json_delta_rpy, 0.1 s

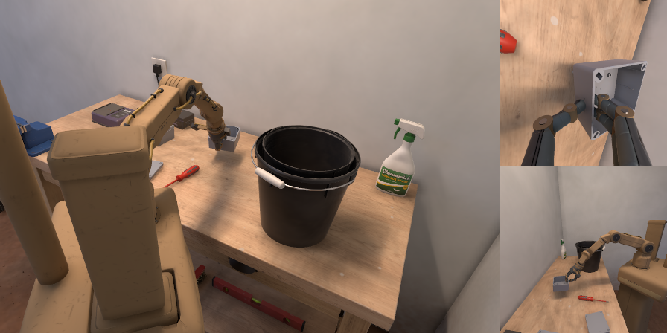R 489 -302 96, 52 -26 -81, 73 -36 58, 0, tips 0 -4 118, 10 8 120, -10 7 121. Camera -542 -59 703, 79 -28 -55, -29 -95 6

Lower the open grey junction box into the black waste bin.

{"arm": {"position": {"x": -7.6, "y": -0.4, "z": 23.3}, "rotation": {"roll": -0.1, "pitch": -0.1, "yaw": -0.4}}}
